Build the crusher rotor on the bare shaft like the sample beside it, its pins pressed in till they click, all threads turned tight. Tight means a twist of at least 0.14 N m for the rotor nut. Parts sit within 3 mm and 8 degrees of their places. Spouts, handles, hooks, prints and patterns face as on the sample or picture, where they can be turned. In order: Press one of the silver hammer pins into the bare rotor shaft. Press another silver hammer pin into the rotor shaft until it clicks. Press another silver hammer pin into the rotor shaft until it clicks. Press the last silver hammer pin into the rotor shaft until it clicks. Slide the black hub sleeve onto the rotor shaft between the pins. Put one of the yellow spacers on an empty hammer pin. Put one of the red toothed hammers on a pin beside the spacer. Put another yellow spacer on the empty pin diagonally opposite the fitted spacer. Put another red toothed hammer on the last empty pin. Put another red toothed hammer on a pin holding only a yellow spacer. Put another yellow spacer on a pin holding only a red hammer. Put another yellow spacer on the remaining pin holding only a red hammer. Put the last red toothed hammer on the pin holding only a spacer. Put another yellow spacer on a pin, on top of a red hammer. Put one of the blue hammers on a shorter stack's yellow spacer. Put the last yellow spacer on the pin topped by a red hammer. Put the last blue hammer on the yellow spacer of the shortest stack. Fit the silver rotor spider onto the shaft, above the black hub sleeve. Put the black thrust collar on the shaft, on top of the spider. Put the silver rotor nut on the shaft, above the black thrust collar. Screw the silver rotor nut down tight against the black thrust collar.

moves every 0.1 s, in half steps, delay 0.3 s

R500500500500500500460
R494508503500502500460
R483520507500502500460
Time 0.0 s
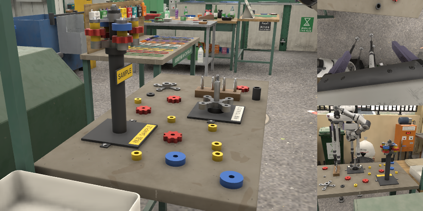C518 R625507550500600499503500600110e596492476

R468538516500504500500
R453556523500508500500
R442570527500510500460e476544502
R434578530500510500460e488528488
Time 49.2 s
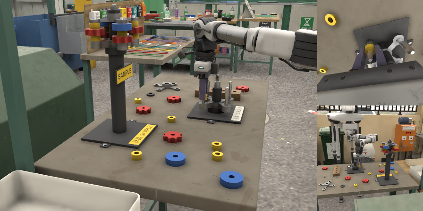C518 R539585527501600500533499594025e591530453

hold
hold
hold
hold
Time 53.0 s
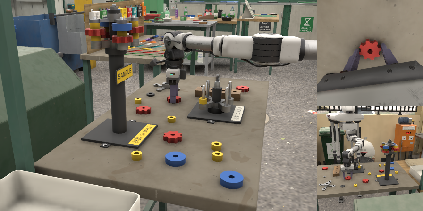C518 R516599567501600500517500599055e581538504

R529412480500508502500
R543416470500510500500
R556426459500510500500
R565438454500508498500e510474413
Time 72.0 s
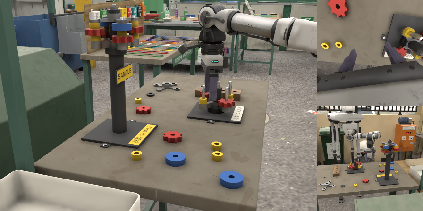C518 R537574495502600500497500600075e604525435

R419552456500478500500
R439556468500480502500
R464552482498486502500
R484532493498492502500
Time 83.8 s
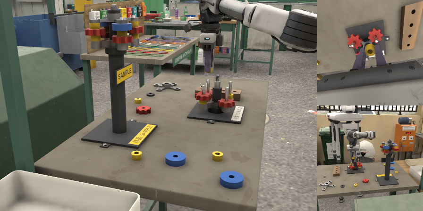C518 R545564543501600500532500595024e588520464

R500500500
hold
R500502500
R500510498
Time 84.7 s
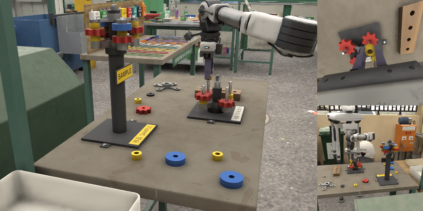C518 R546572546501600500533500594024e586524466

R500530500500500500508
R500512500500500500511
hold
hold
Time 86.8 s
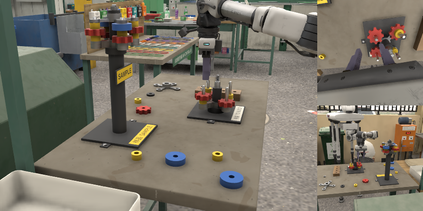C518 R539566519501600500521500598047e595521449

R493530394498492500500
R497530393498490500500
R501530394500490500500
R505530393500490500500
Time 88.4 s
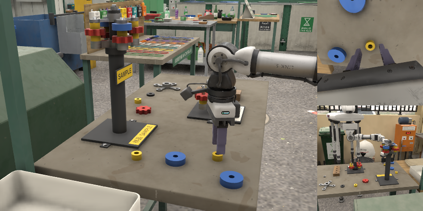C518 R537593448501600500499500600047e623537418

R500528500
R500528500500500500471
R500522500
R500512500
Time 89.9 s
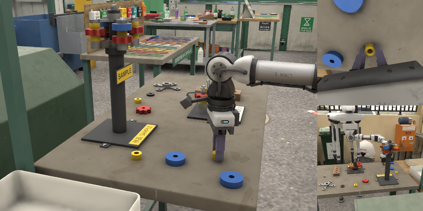C518 R537597448501600500499500600026e623539418

R523452593502512500500
R526458599502514500500
R527460603500514500500
R527460603500512498500e466484527
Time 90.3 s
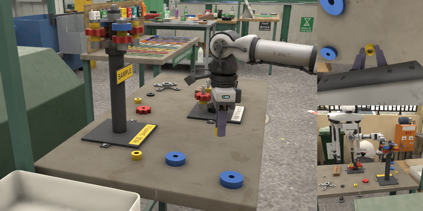C518 R541586461501600499507501600026e622533419

R527460603502512498500
R527462601502514500500
R527460601500514500500
R527460603500512500500
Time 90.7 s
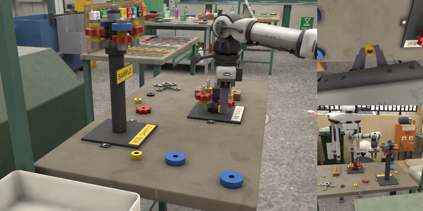C518 R547577482501600499516500599026e616529423

R527462603502512500500
R526472599502512500500
R525486591500512500500
R518510564500510500500
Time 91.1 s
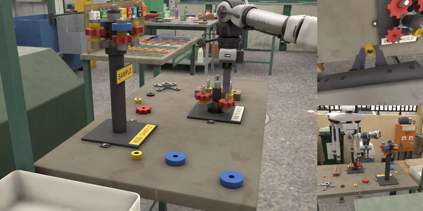C518 R553569504501600499525500597026e608524431

R508526535
R503522514502502500500
R501510504
hold
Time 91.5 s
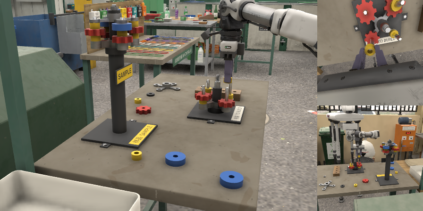C518 R558568520501600499533500595026e600522441

hold
R500510500
R502522500
R502538502
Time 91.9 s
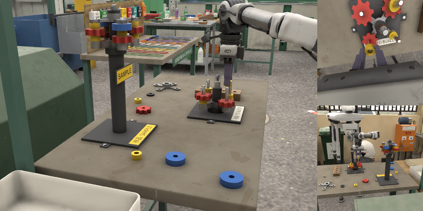C518 R558570521501600500533500594026e600523441

R500546500
R498550500
R500546500500500500510
R500530500498500500506
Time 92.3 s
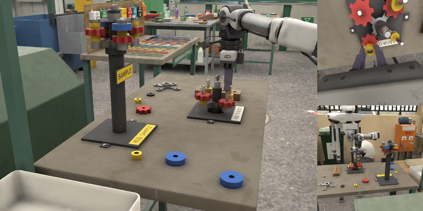C518 R558576521501600500533500594026e600525441

R500512500500500500509
hold
hold
hold
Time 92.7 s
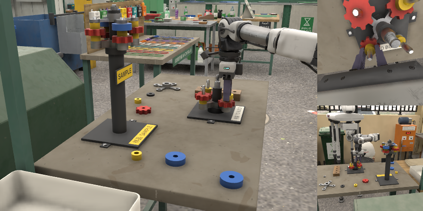C518 R558584521501600499533500594033e599530440

hold
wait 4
R500484500500500500540
R500466500500502500540
R500438500500502500527
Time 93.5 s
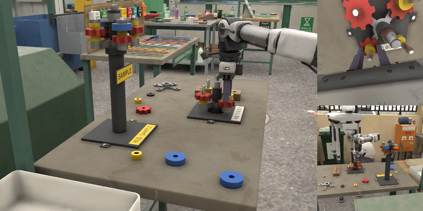C518 R558584521501600500533500594035e599530440

R500418500500502500500
R496404501
R488406502500504500500
R467430506
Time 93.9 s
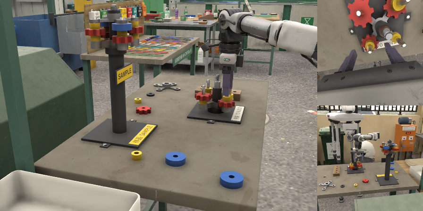C518 R558575521501600500534500594075e599527441

R443464509
R421506512500502500500
R411536514500504500500
R409552515
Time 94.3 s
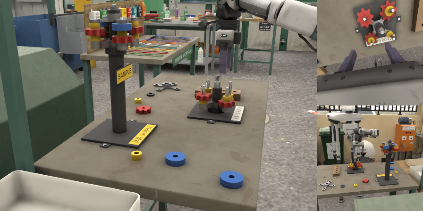C518 R553558522501600500536500593076e599518444

R409556513498502500500
R411560512498502502500
R415564514500504502500
R425574512500504502500
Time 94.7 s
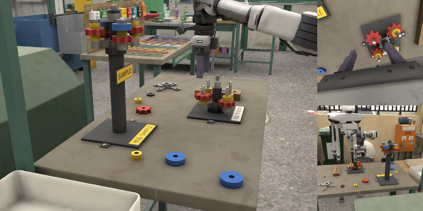C518 R535565525502600500538499593076e592520454

R437580510
R458576506500502502500
R478562502
R492536501
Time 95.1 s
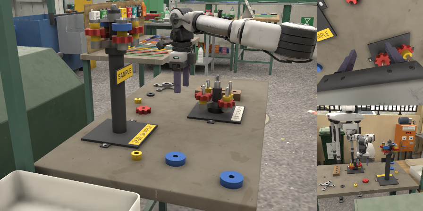C518 R518578527502600500540500592076e586527466

R498514500
hold
hold
B501500500
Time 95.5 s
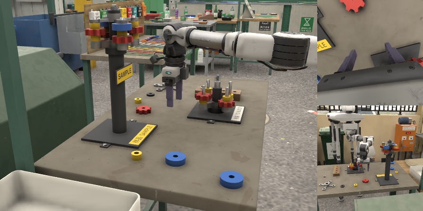C518 R514589528501600500540500591076e584533471

B509497500
B523493500
B539489500
B549486500
B551486500
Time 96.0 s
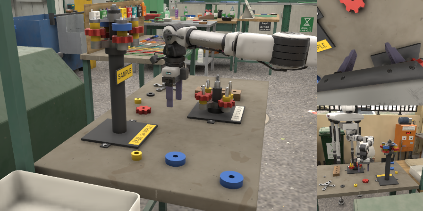C518 R513588528501600500541500591076e583534471

B544488500
B531491500
B514496500
hold
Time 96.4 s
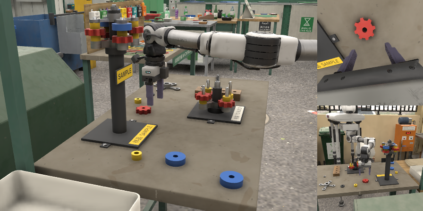C518 R495589534501600500540500591076e565534476

hold
hold
hold
hold
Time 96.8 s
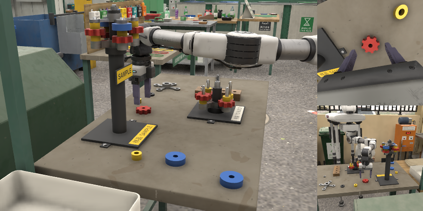C518 R486589537501600500541500591076e556534479

hold
R500516500
R498536500
R498548500
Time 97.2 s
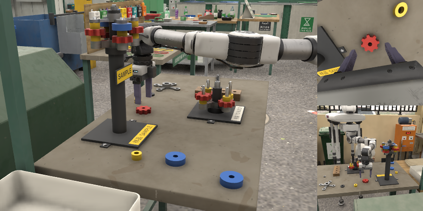C518 R487589536501600500541500591076e557534479

R500544500500500500471
R500532500
R500516500
hold
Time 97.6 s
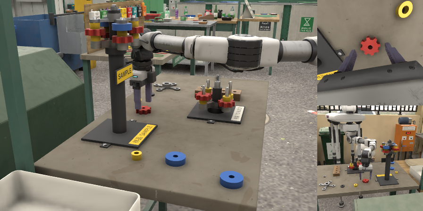C518 R487595536501600500540500591076e557536479

hold
R500500500500500500487
hold
hold
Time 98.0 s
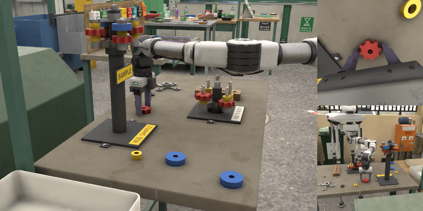C518 R487599537501600500541500591056e556539479

hold
R500482500
R502460500
R515428503
R532408506498498500500
R557408514498496500500
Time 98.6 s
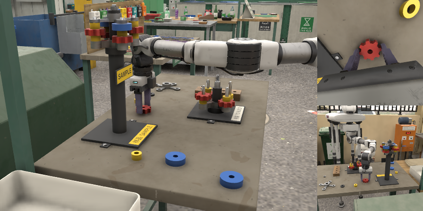C518 R487597537501600500541500591055e556538479

R579422520
R594440523502498500500
R602452524
R608458521500498498500
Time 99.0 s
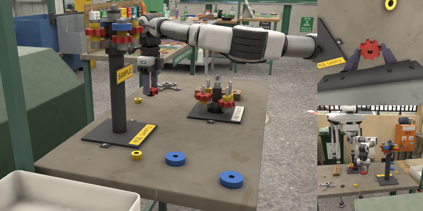C518 R493582538501600499539501592055e558529475

R611460516500496498500
R610460510
R611458504
R611458498500498498500
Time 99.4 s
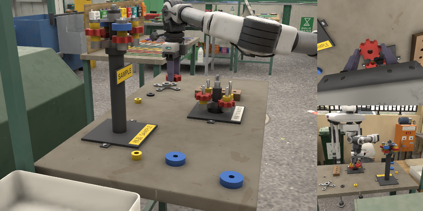C518 R517570543500600499538501593055e562523467

R611460494500496500500
R612466490
R609478486502498498500
R593512487502498498500
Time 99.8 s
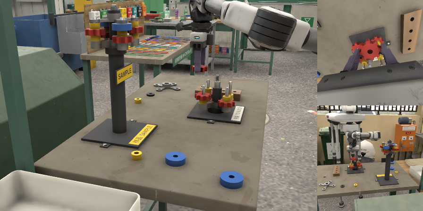C518 R540562543500600499536501593055e568518459

R571544489500496498500
R542560494
R518554499
R504532501
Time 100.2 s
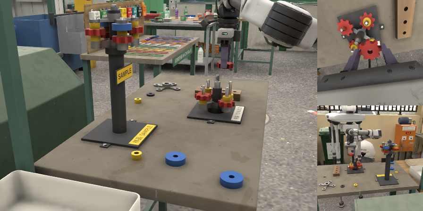C518 R561561540500600499534500594055e573515452

hold
hold
hold
R500510498502500500500
